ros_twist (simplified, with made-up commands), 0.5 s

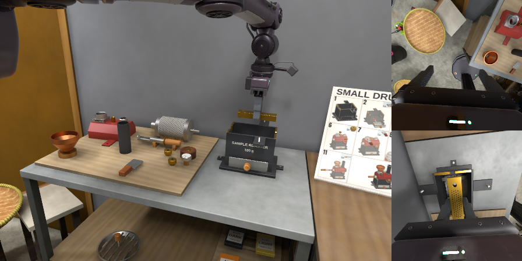R 430 -654 182, 1 1 -100, -96 26 0, 27. L 453 201 358, 1 1 -100, 0 -100 -1, 110. Base. Camera -400 -497 439, 93 4 -36, 5 -100 2

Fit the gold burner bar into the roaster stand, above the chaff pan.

right_twist: {linear: {x: 0.010, y: 0.010, z: 0.001}, angular: {x: -0.01, y: 0.01, z: 0.00}}
right_gripper: {position: 0.000}
left_twist: {linear: {x: 0.012, y: 0.011, z: -0.007}, angular: {x: -0.01, y: 0.01, z: 0.00}}
left_gripper: {position: 0.110}
cmd_vel: {linear: {x: 0.001, y: 0.001}, angular: {z: 0.007}}
